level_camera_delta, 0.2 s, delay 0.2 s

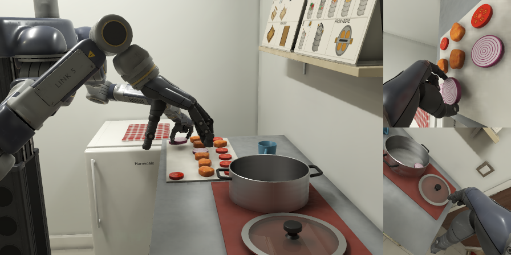R -35 219 739, 0 100 0, 98 0 22, 96, tips 15 -12 123, 21 106 124, 4 106 125, -13 107 122, -28 104 102. L -57 443 1532, -25 91 34, -79 0 -61, 39, tips 15 -10 124, 15 -84 126, 6 -44 68, -10 -41 61, -21 -40 55. Base. Camera 490, -1 25 97, 100 2 0

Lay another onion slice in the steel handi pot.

R501500500500500500500t500500500 L540465429500506500485t501496500i500504500m500500500r500500500l500500500 B500500500
